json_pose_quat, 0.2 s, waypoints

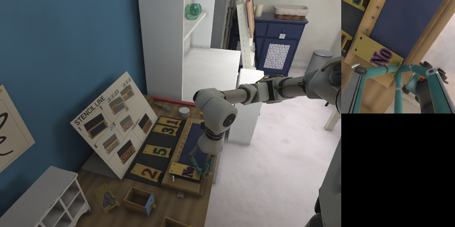R 357 -165 52, 12 1 -99, -99 -10 -13, 0, tips 0 -7 199, 4 4 199, -4 4 199. Base. Camera 257 343 716, 32 -73 -60, -92 -39 -2
{"arm": {"position": [0.357, -0.165, 0.052], "rotation": [0.047, -0.741, 0.669, -0.042], "gripper": 0.000, "thumb": [0.000, -0.007, 0.199], "index": [0.004, 0.004, 0.199], "middle": [-0.004, 0.004, 0.199]}, "base": [0.000, 0.000, 0.000]}

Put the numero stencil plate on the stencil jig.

{"arm": {"position": [0.357, -0.164, 0.045], "rotation": [0.049, -0.740, 0.669, -0.041], "gripper": 0.018, "thumb": [0.000, 0.010, 0.192], "index": [-0.016, -0.009, 0.189], "middle": [0.015, -0.008, 0.190]}}
